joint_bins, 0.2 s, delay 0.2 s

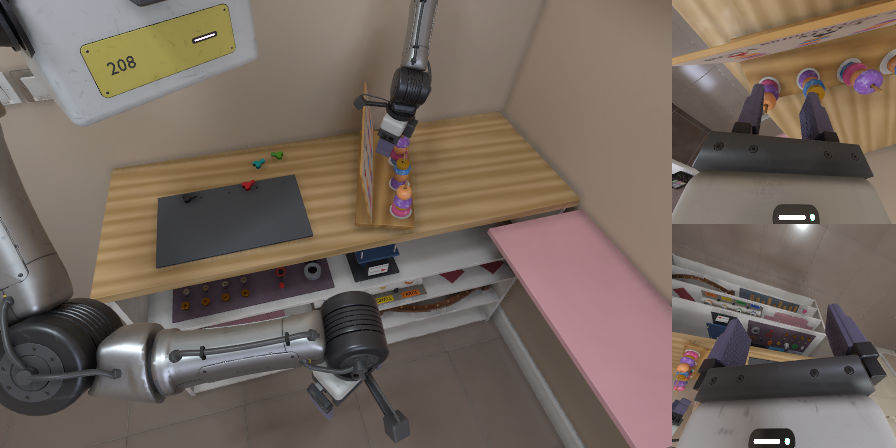R joints 43 14 -63 82 44 -93 55, 506 -43 1082, 0 0 -100, 0 -100 0, 94. L joints 15 91 -80 122 58 -43 64, 148 457 1061, -17 -6 -98, -35 94 0, 46. Torso joints 662. Base. Camera 630 -195 1679, -46 45 -76, 69 73 1

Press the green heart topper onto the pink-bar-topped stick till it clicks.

128 128 128 128 128 128 128 255 115 131 112 140 68 129 121 124 128 128 128 128
